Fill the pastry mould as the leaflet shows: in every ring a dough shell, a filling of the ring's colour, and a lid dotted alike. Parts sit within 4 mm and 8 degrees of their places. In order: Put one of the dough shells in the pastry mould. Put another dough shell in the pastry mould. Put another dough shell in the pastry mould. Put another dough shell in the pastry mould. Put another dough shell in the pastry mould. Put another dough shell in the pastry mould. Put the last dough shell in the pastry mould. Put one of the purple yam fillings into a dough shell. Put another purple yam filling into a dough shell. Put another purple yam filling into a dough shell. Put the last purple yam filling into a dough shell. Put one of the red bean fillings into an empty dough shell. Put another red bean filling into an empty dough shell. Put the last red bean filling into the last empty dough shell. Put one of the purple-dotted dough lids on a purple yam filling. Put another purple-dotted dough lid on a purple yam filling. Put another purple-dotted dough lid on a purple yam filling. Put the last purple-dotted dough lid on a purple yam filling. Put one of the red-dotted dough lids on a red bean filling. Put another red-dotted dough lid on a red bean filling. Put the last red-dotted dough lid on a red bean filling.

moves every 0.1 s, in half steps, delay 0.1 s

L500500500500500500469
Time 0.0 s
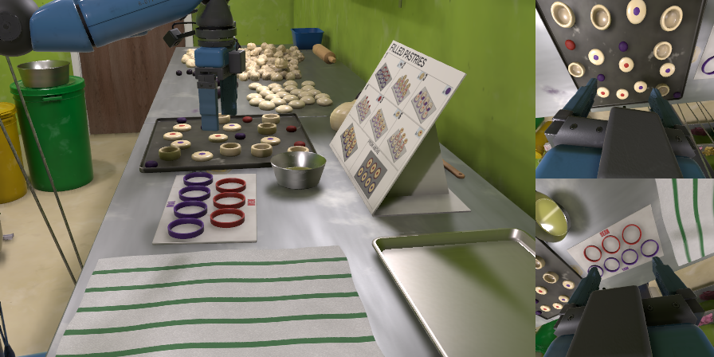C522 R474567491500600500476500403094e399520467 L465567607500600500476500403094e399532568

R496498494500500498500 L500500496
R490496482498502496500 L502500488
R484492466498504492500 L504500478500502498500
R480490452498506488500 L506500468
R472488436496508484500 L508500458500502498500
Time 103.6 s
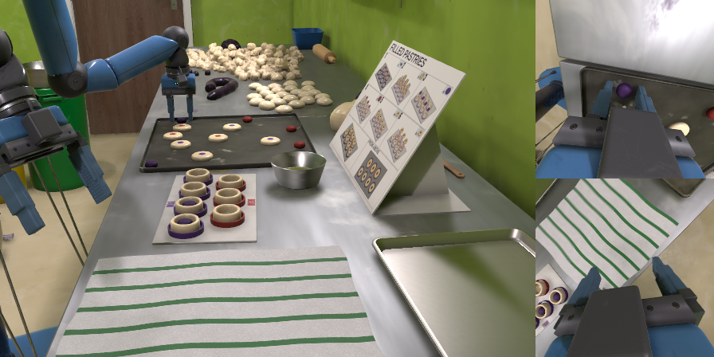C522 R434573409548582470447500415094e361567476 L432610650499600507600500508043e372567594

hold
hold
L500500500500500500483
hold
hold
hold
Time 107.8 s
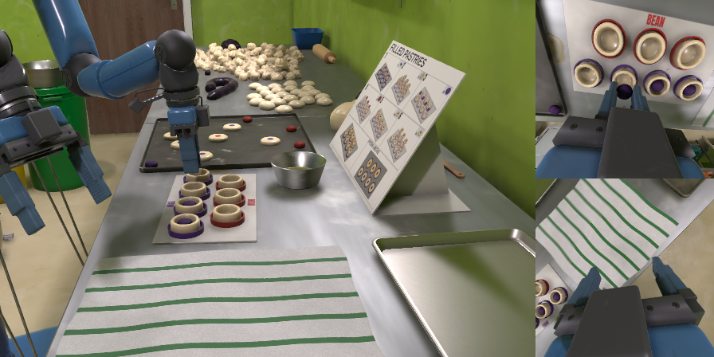C522 R434573409548582470447500415094e361567476 L458597512508600499499499400028e394559562

hold
L500500502500500502500
hold
L500498500
hold
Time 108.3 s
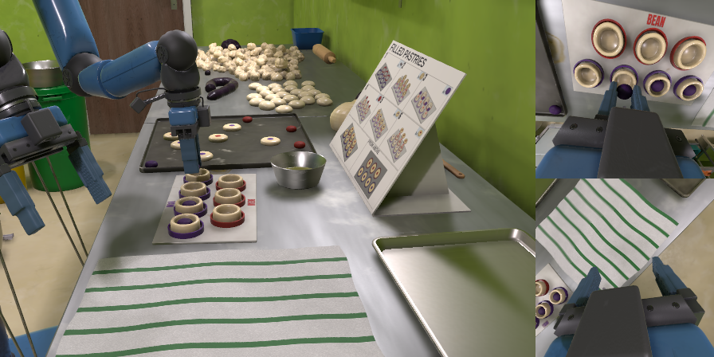C522 R434573409548582470447500415094e361567476 L458597512507600499499499400028e394559562

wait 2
L500508500
L500516502500500498500
L498526502
L498530500
L500524500
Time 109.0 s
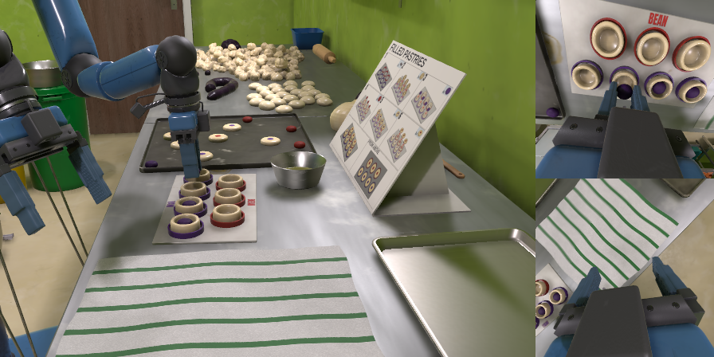C522 R434573409548582470447500415094e361567476 L458600512508600499499499400028e393559563

L500518500502500500500
L500512500
L500506500
L500502500
hold
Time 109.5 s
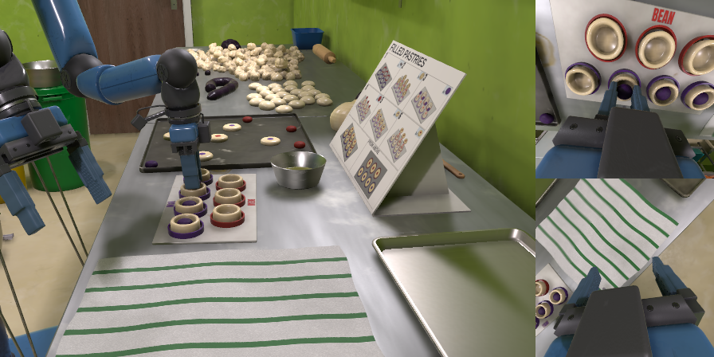C522 R434573409548582470447500415094e361567476 L458605512508600500499500400028e393559563

L500500500
hold
L500500500500500500515
hold
hold
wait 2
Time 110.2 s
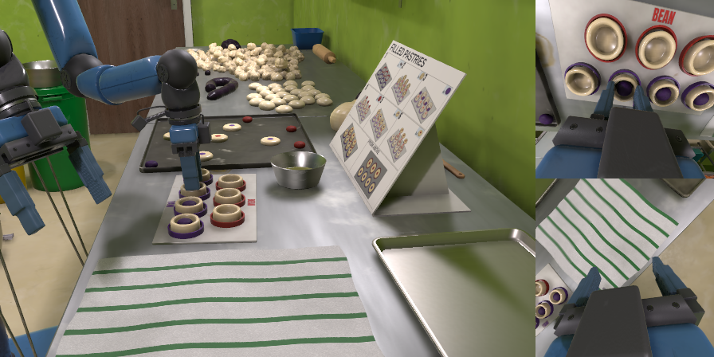C522 R434573409548582470447500415094e361567476 L458606512508600500499500400043e393559563

hold
L500498500
L500488500500500498500
L498476502500500496500
L492466514500498492500
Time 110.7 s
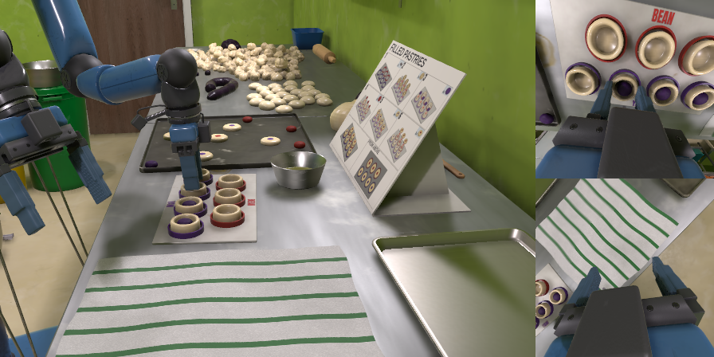C522 R434573409548582470447500415094e361567476 L458604512508600500499500400043e393559563

L482460530500498490500
L470464548500498490500
L458472564500496492500
L448480578500494496500
L444488584
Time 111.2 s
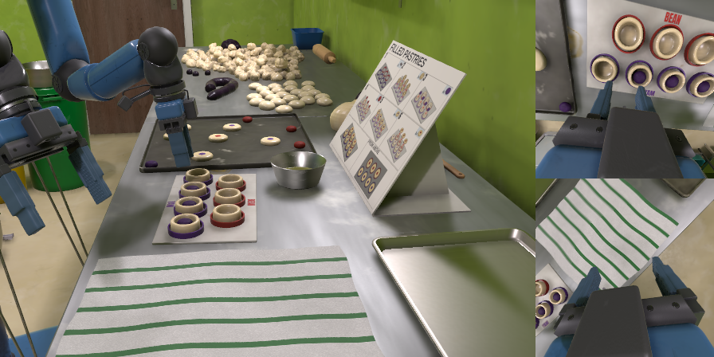C522 R434573409548582470447500415094e361567476 L450594524517599500502500400043e380565574

L442496586502496500500
L442502586502494502500
L444506580500494506500
L450512570500494506500
L460516556500496508500
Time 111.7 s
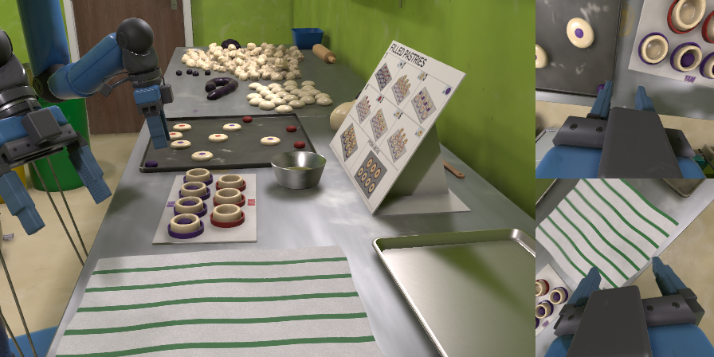C522 R434573409548582470447500415094e361567476 L436594545516599500506499400043e366567586

L468518542500498508500
L480518528502498508500
L490516514500498508500
L494512506500500506500
hold
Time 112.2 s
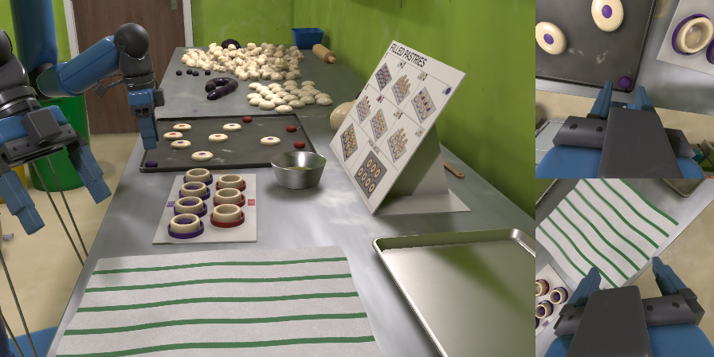C522 R434572409548582470447500415094e361567476 L429598556509600500509499400043e357567591

L500502500500500502500
hold
hold
hold
hold
L498508500
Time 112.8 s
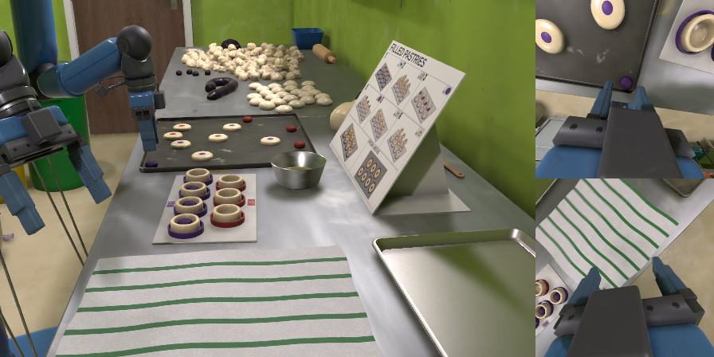C522 R434573409548582470447500415094e361567476 L428599556507600500508500400043e357567591

L498518500
L498528500
L500534498
L500528498
L500520500
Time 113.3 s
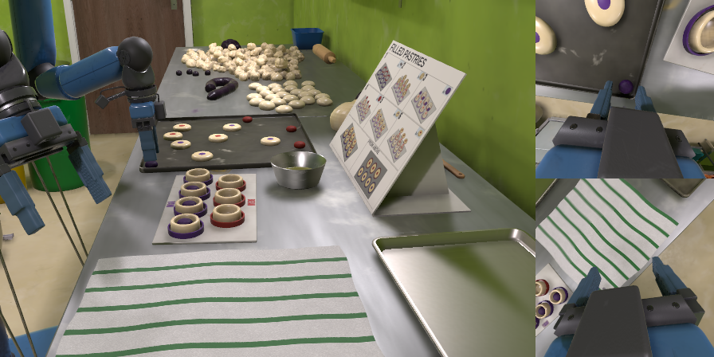C522 R434573409548582470447500415094e361567476 L428606556507600500508500400043e356567592

L500514500
L500508500
L498504500
hold
hold
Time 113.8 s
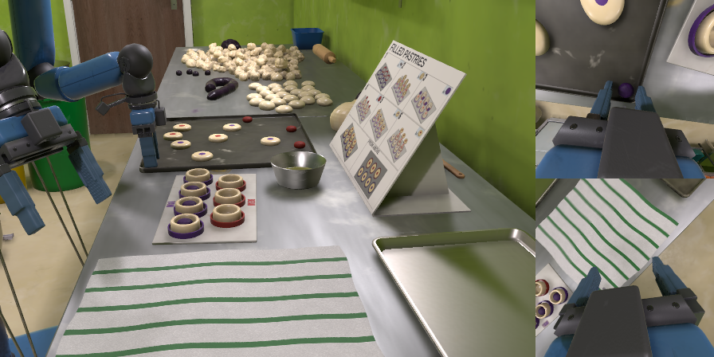C522 R434573409548582470447500415094e361567476 L428609556507600500508500400043e355567592

hold
L500500502
L500500506
L500500506
L500500506
L500500506
L500500506
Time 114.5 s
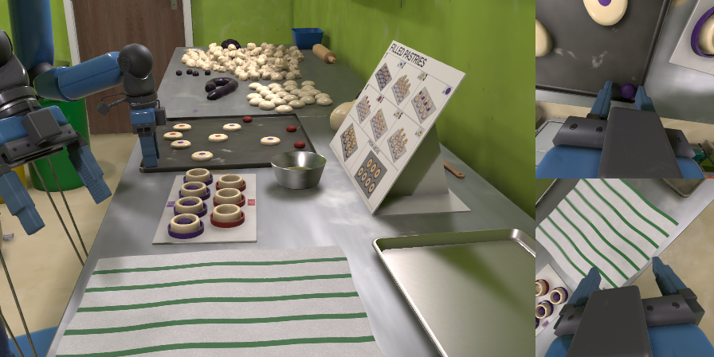C522 R434573409548582470447500415094e361567476 L428609557507600500508500400043e354567592

L500500506502500500500
L500500506
L498500506
hold
L500500502
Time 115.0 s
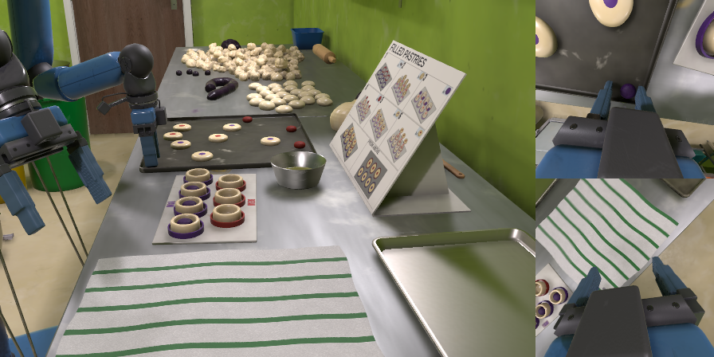C522 R434573409548582470447500415094e361567476 L428609559507600501508500400043e353567592

L500502500
L500504498
L500506498
L502506498
L500504498
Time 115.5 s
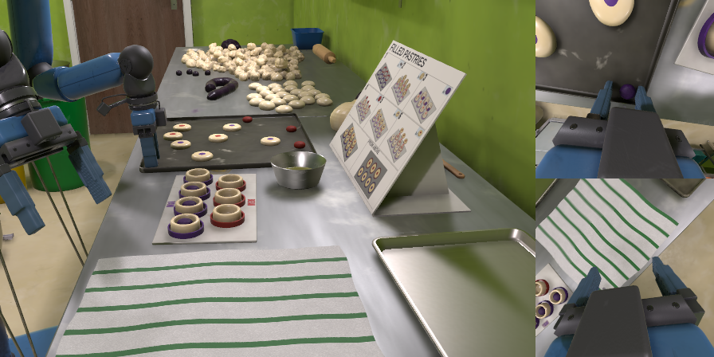C522 R434573409548582470447500415094e361567476 L428610558507600501509501400043e353567592

hold
L500500500
hold
hold
hold
L500500500500500500483
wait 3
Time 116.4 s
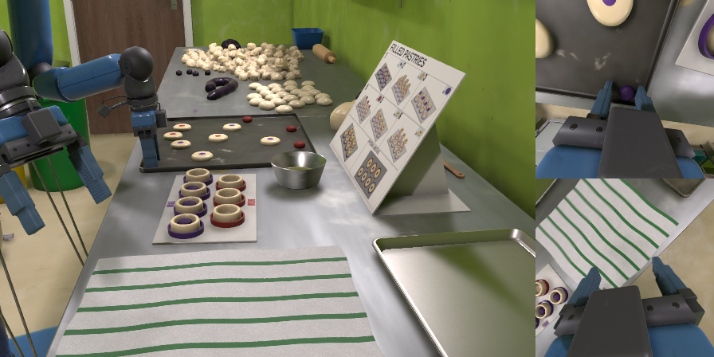C522 R434573409548582470447500415094e361567476 L428611558507600501509501400043e353567592

hold
hold
L500492500500500498500
L500482500
L502468498500500498500
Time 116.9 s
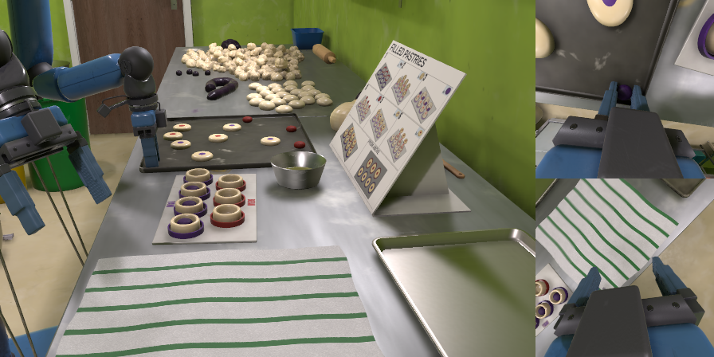C522 R434573409548582470447500415094e361567476 L428610558508600501509500400028e353567593

L510452492500500496500
L526446478500502494500
L544450462500504494500
L562460448500504496500
L574472438500506498500
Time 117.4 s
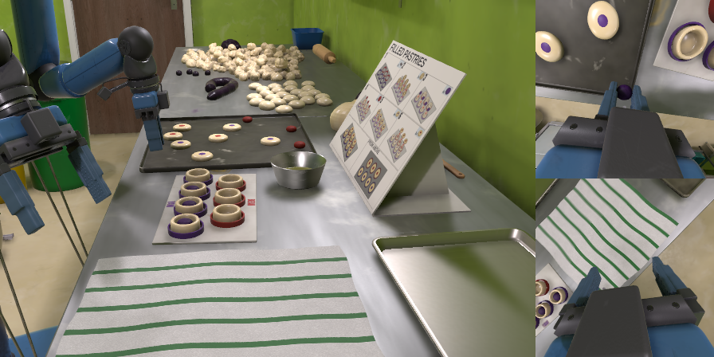C522 R434572409548582470447500415094e361567476 L435597552512599501507500400028e365567586

L576482436500506500500
L568492440500506500500
L558500448500504502500
L546506458500504504500
L532510470498504504500
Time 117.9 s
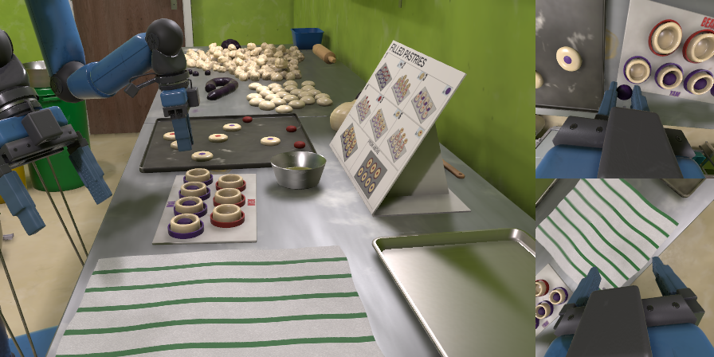C522 R434573409548582470447500415094e361567476 L454594536511599501502501400028e385564574

L520512480498502504500
L510510490498500504500
L504506496
hold
hold
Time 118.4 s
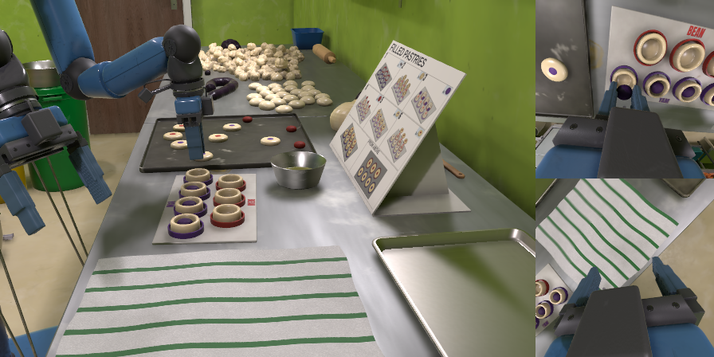C522 R434573409548582470447500415094e361567476 L458597532508600500501500400028e389563572

L498500500
hold
L500500500
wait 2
L500506500500500502500
L500516500
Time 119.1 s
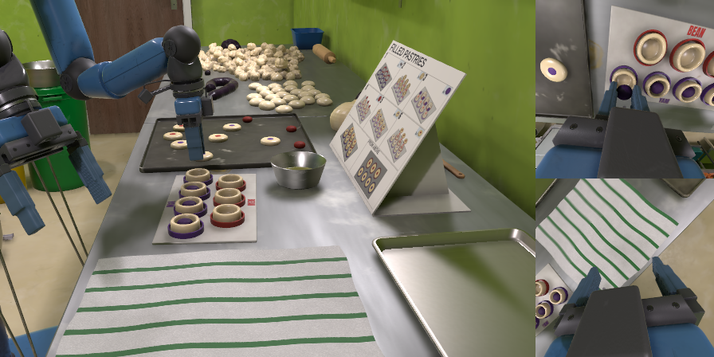C522 R434573409548582470447500415094e361567476 L458597532508600500501500400028e388563572

L500524500500500502500
L500530500
L500526500
L500518500
L500510500502500500500
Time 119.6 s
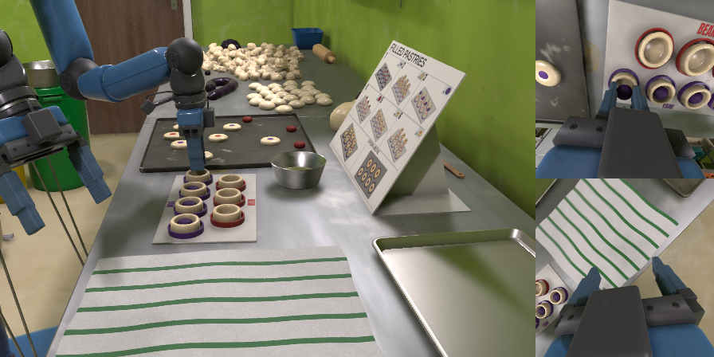C522 R434573409548582470447500415094e361567476 L458604532506600500501500400028e388563573

L500506500
L500504500
hold
hold
hold
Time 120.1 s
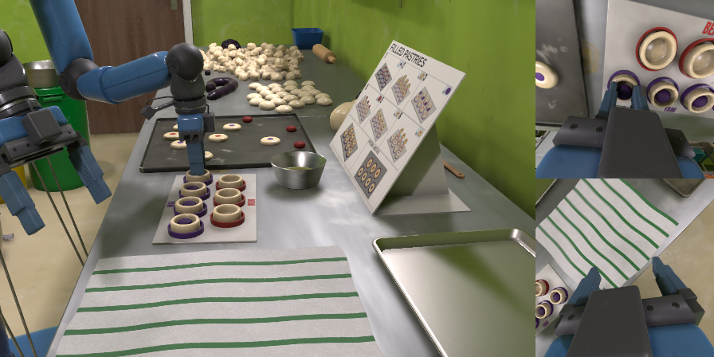C522 R434573409548582470447500415094e361567476 L458606532506600501501501400028e388563573

L500498500500500500535
hold
hold
hold
hold
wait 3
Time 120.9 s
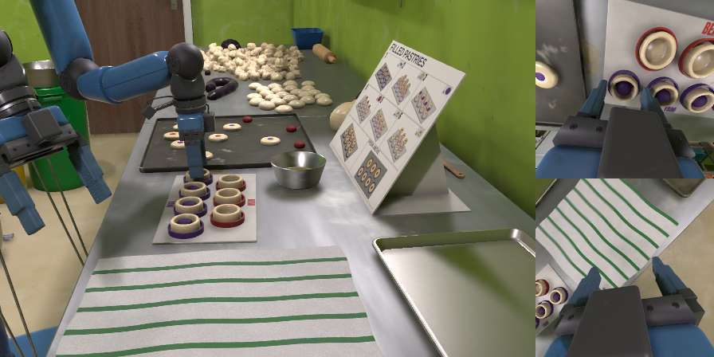C522 R434573409548582470447500415094e361567476 L458605532506600501501501400063e388563573

L500494500
L498484500
L498474492
L500466480
L500468462
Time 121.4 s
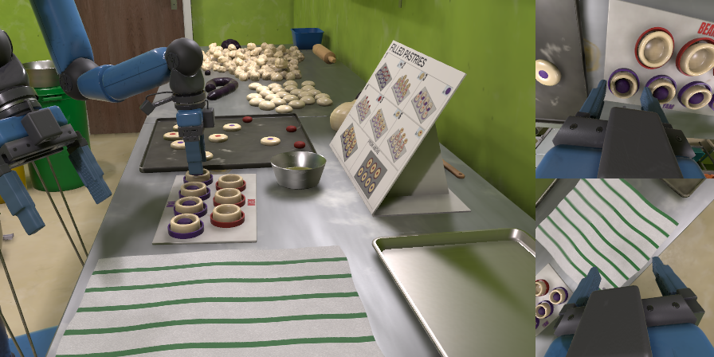C522 R434573409548582470447500415094e361567476 L458601530506600501501501400063e389562571

L500478442500500500500
L500488434
L500498442498500498500
L500504458
L500506474
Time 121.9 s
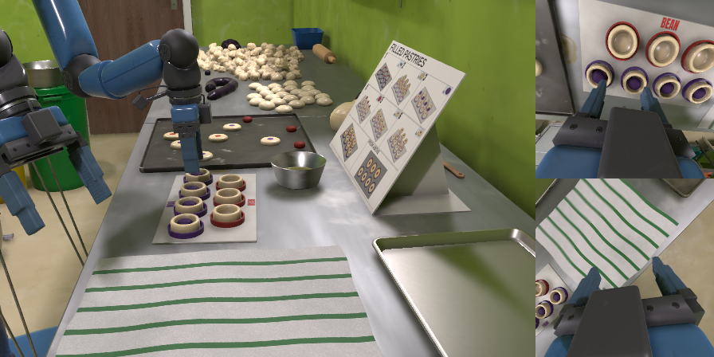C522 R434573408548582470447500415094e361567476 L458597515507600500501500400063e393559563

L500508484
L500506492
L500504498
hold
hold
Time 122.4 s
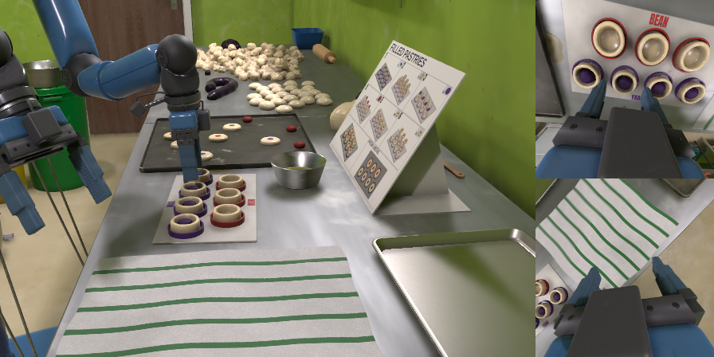C522 R434573409548582470447500415094e361567476 L458599512507600500501500400063e394559562

hold
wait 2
L500508500
L500518500
L500528500
L500532500
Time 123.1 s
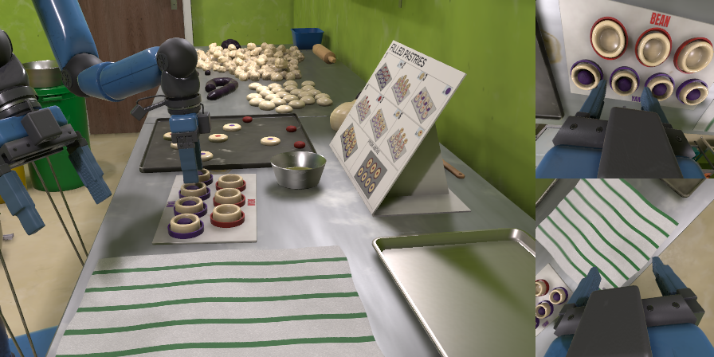C522 R434573409548582470447500415094e361567476 L458602512507600500501500400063e393559563

L500528500
L498520500
L498512500
L500508500
L500504500
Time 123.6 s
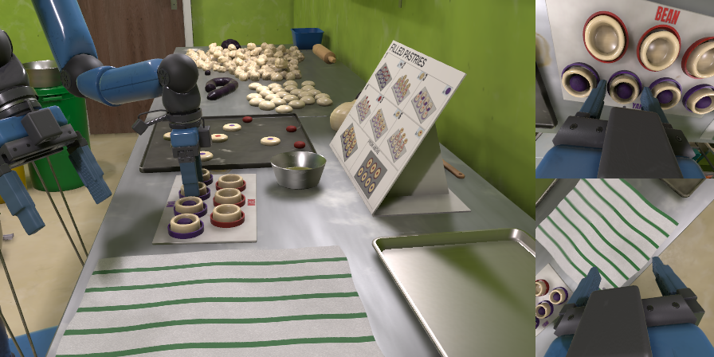C522 R434573409548582470447500415094e361567476 L458608512507600500501500400063e393559563

hold
hold
L500500500500500500487
hold
hold
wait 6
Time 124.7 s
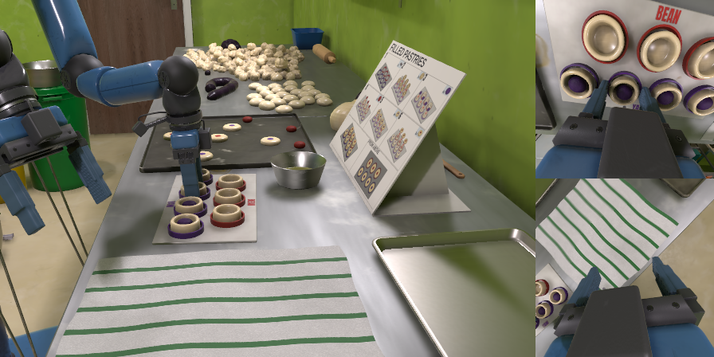C522 R434573409548582470447500415094e361567476 L458608512507600500501500400051e393559563

hold
L500498500
L500494502
hold
L502498500
L502500500
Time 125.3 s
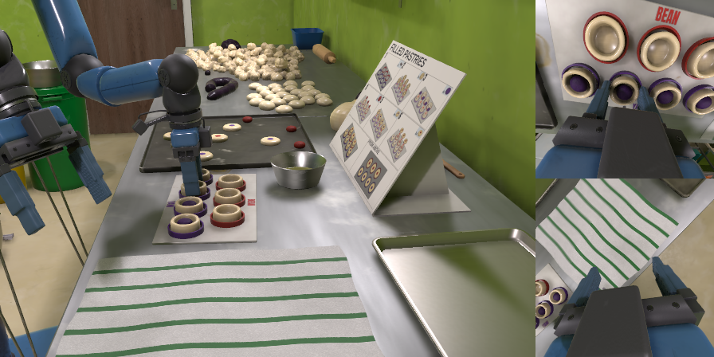C522 R434573409548582470447500415094e361567476 L458608512507600500501500400051e393559563

L502502500
L500504500
hold
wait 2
L500498500500500500513
hold
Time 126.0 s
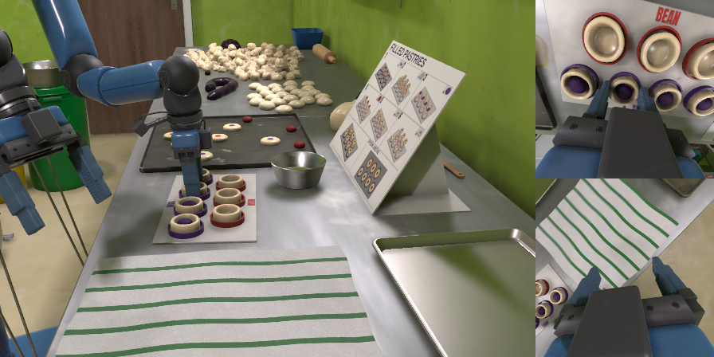C522 R434573409548582470447500415094e361567476 L458608512507600500501500400051e393559563

hold
hold
hold
hold
L500494500
L500482500
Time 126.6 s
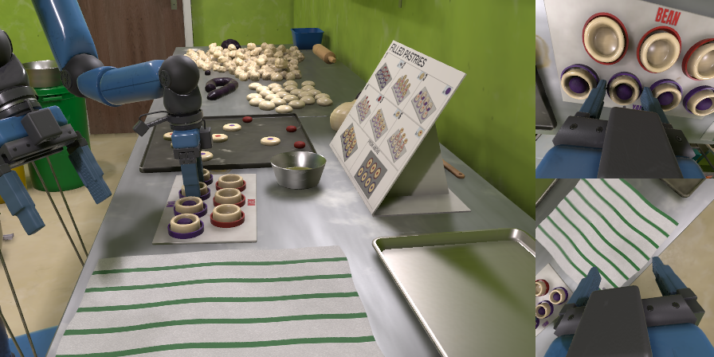C522 R434573409548582470447500415094e361567476 L458608512507600500501500400064e393559563

L502470504
L508460514
L522456528
L536460546
L548470564
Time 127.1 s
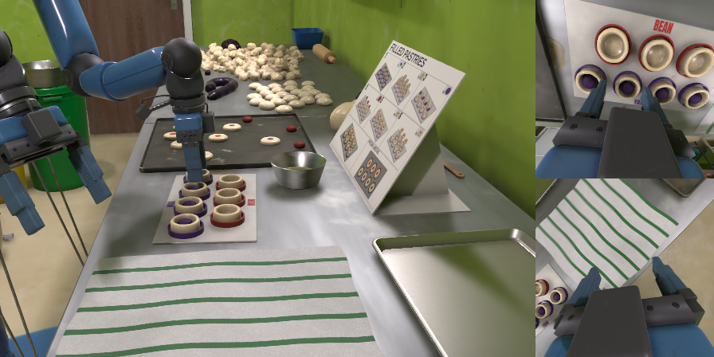C522 R434573409548582470447500415094e361567476 L462599517507600500501500400064e396558564

L556478574500502500500
L558482578
L558486580
L560488582502500500500
L560492580
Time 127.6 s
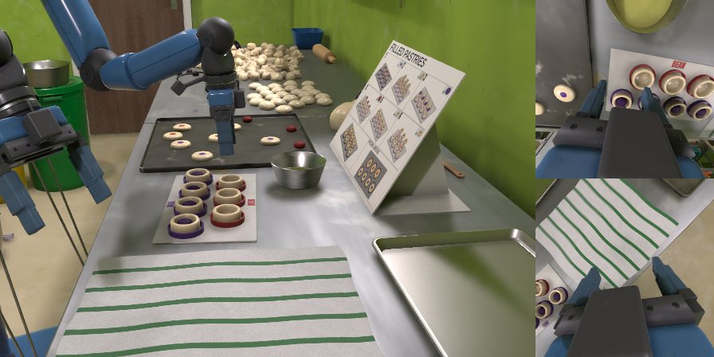C522 R434573409548582470447500415094e361567476 L477593538507600499500499400064e404556570

L560494580
L560498580
L562498580
L560500582
L560502582
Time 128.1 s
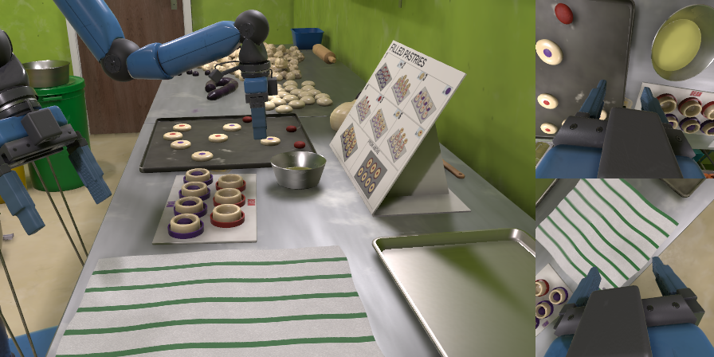C522 R434573409548582470447500415094e361567476 L493592558507600500500500400064e413552576

L560506580500502500500
L558508576
L552510568
L542512558
L534514546
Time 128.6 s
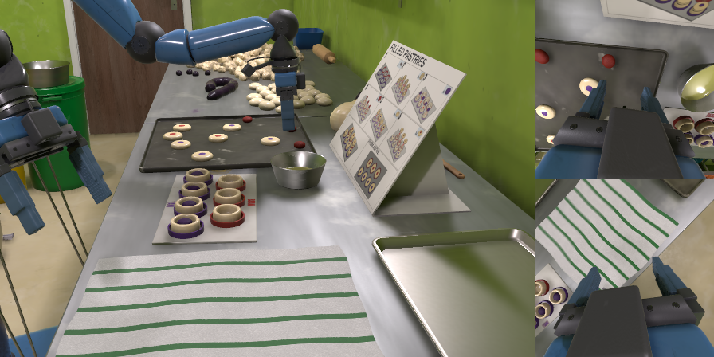C522 R434573409548582470447500415094e361567476 L510595581506600500499500400064e428541585

L526516532
L516514520
L508510512
L504508504
L502504500
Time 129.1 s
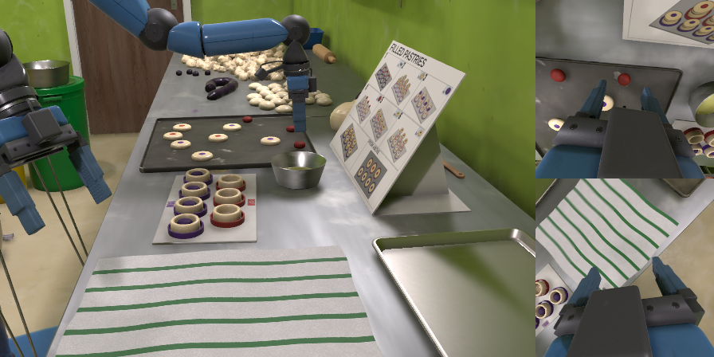C522 R434573409548582470447500415094e361567476 L515599588506600500499500400064e432537588

hold
hold
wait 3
L500512500500500498480
L498524500
L498536500
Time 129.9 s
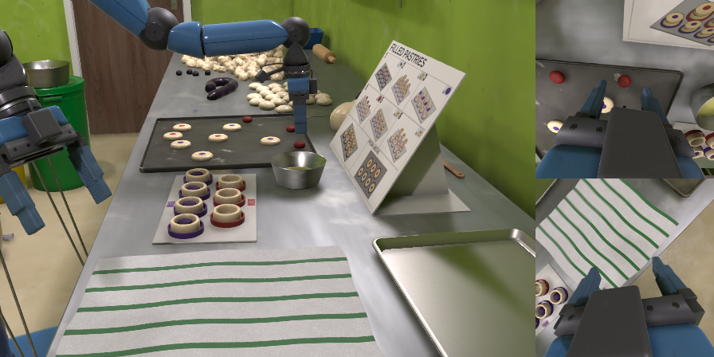C522 R434573409548582470447500415094e361567476 L516600588507600500499500400064e432537588

L500542500
L500536500
L500524500
L500514500
L500508500
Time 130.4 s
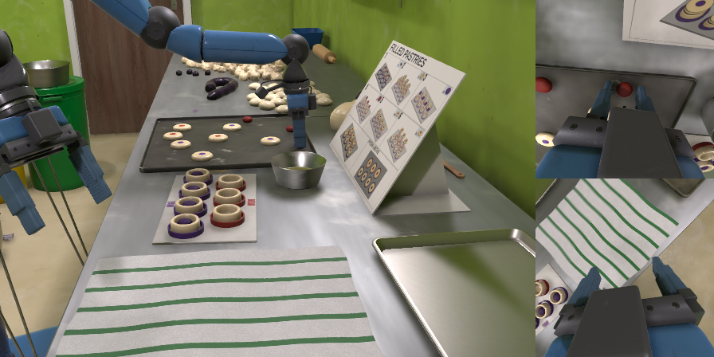C522 R434573409548582470447500415094e361567476 L516610588507600500499500400044e433536588

L500504500
hold
hold
L500500500500500500483
hold
hold
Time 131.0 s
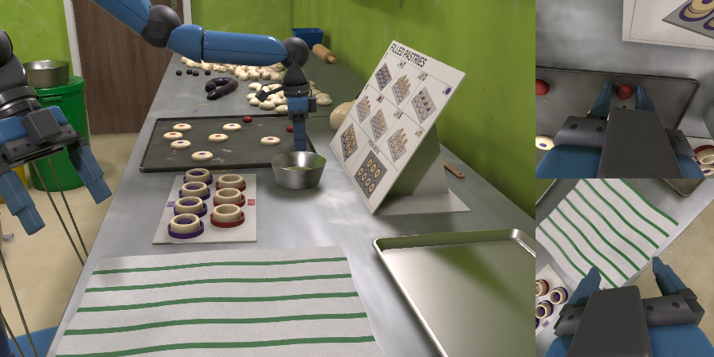C522 R434573409548582470447500415094e361567476 L516611588507600500499500400042e433536588

hold
hold
hold
hold
L498496500
hold
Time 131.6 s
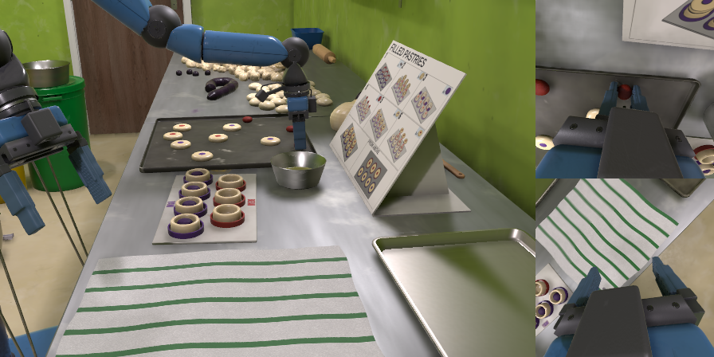C522 R434573409548582470447500415094e361567476 L516611588507600500499500400027e433536588

L500496500
L502494500
hold
hold
L500488500
